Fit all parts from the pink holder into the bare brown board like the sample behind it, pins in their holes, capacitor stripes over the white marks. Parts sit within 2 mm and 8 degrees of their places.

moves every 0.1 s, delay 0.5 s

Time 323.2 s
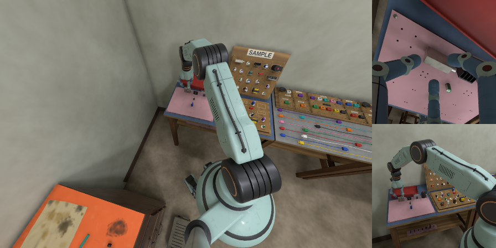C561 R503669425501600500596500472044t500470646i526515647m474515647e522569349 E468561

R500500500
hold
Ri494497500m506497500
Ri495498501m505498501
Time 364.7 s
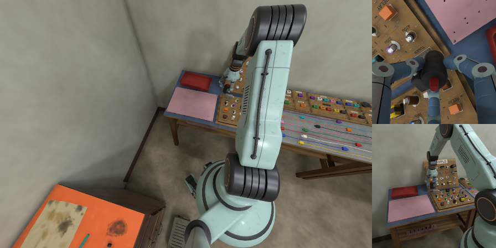C561 R578652405500600501485499599030t500477646i520512646m480511646e558539337 E468561

R558502484
R557504485
R547511487
R535519490
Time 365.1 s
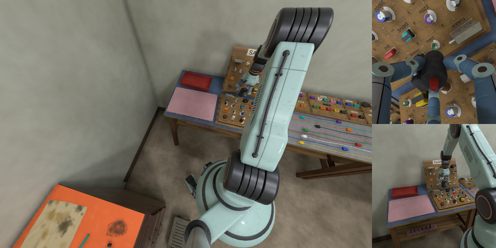C561 R604653397500600501485499599030t500477646i520512646m480511646e572540334 E468561

R520521495
R508519498
R502513499500501500500
R501506500
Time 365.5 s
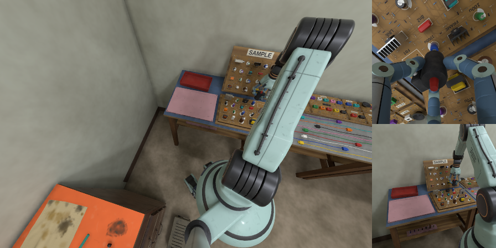C561 R629654390501600501485499599030t500477646i520512646m480511646e585546332 E468561

R500502500
hold
hold
hold
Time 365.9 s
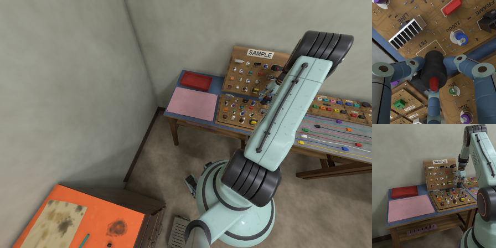C561 R637663388501600501485499599030t500477646i520512646m480511646e590552334 E468561

R500505499500498499500
R500509499500497498500i484488491m516490492
R499509500
R499506500
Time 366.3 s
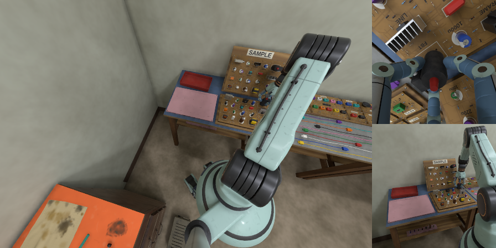C561 R637664388501600501486499599030t500477646i520512646m480511646e590552334 E468561

R500505500
R500505500
R500504500
hold
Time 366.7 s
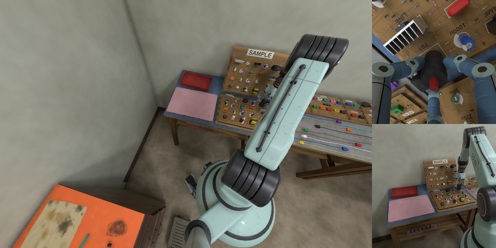C561 R637667388502600501484499599030t500477646i520512646m480511646e590553335 E468561

hold
Rt500507497i492494496m508495496
R500500500t500499500i499500500m501500500
Rt500498500i502501500m498501500
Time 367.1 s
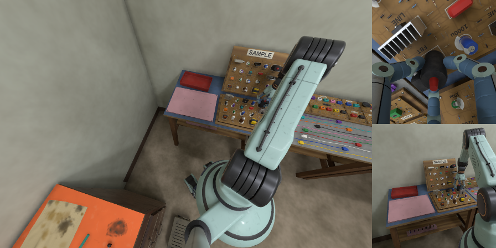C561 R637669388502600501484499599030t500477646i520512646m480511646e590555335 E468561

R500498499t500496500i503502500m497502500
R500493499t500494500i505503500m494503500
R500486500i505503500m494503500
R500477501
R498470499m498501500
R492468493500498500500t500499500
R484470485500495500500
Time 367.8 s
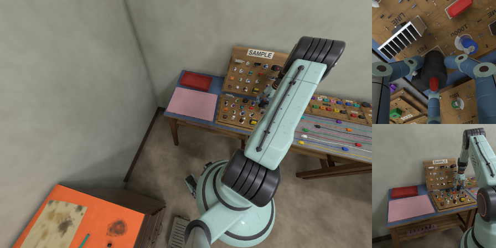C561 R637669388502600501484499599036t500473646i523513646m477513646e590554335 E468561

R474470478500492500500
R467470472499489500500
R464470469499488500500
R463470468499489501500
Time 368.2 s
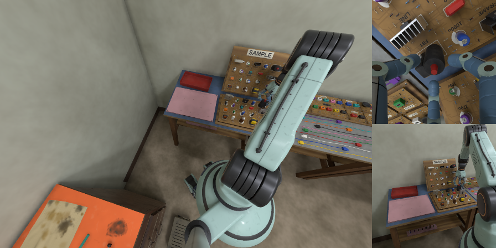C561 R636658387502600501483499599046t500469646i527516646m473516646e587546331 E468561

R464471469499489501500
R464472469499488501500
R464472470499488501500
R465473471499489501500
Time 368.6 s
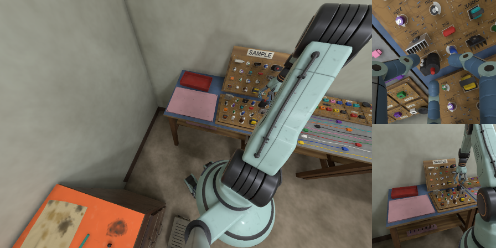C561 R624645377503600502470499595047t500469646i527516646m473516646e575528321 E468561

R470477474499489501500
R475483478498489501500
R481492484498491501500
R487500489499493501500
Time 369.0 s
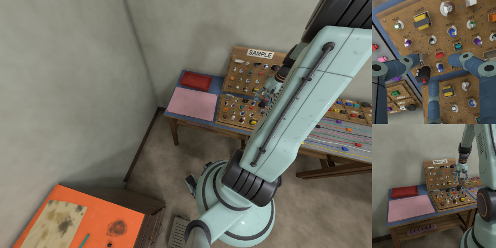C561 R608632363502600502454499589047t500469646i527516646m473516646e562514307 E468561

R494501495
R498501498500499500500
R500500500
hold
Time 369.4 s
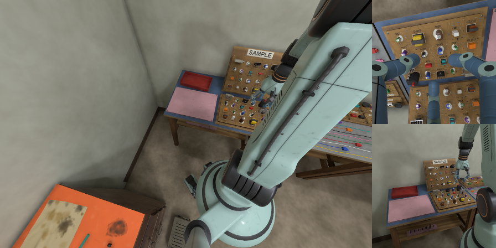C561 R596623353502600501440500580047t500469646i527516646m473516646e553508296 E468561

hold
hold
Rt500487500i511506500m489507500
Rt500475500i522512500m479512500
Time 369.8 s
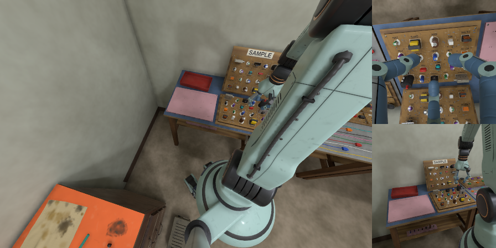C561 R593624350501600501436500577047t500469646i527516646m473516646e552508295 E468561

Rt500466500i530517500m470517500
Rt500463500i533519500m467519500
Rt500472500
Ri514508499m486508499
Rt500496499
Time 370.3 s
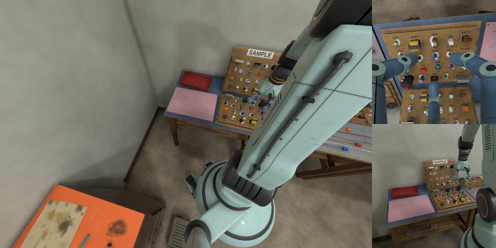C561 R593623350501600501436500577069t500456647i536521647m464521647e552508295 E468561

hold
hold
hold
hold
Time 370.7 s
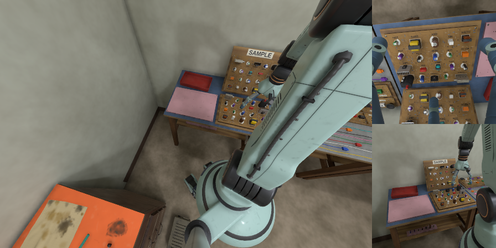C561 R593623350501600501436500577142t500418647i569540647m431540647e552508295 E468561

hold
hold
hold
hold
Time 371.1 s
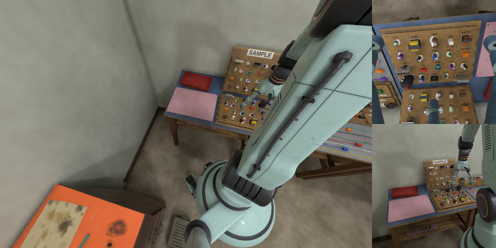C561 R593623350501600501436500577142t500418646i571541647m429541647e552508295 E468561

hold
hold
hold
hold
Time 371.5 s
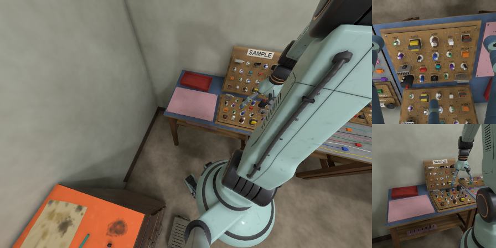C561 R593623350501600501436500577142t500418646i571541647m429541647e552508295 E468561

hold
hold
hold
hold
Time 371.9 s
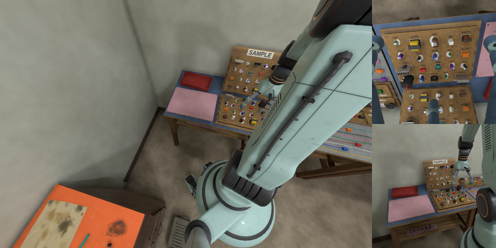C561 R593623350501600501436500577142t500418646i571541647m429541647e552508295 E468561

done
